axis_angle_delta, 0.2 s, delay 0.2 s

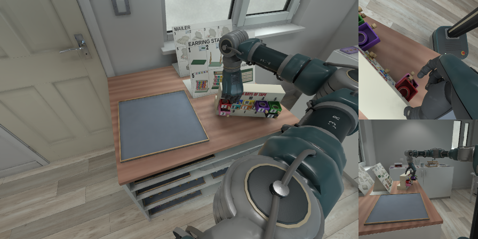R 283 -619 989, 31 -39 -87, -72 49 -49, 40, tips 15 9 124, 15 84 125, 7 44 74, -10 40 66, -22 39 59. Base. Head -50 48. Camera 102 -67 1421, 43 -51 -74, -77 -64 0

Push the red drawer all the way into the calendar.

position: 0.7 -0.6 -1.1; rotation: 0.04 -0.54 -0.84 15.3; gripper: 3.9; thumb: 0.0 0.0 0.0; index: 0.0 0.0 0.0; middle: 0.0 0.0 -0.1; ring: 0.0 0.0 0.0; little: 0.0 0.0 0.0
base: 0.0 0.0 0.0
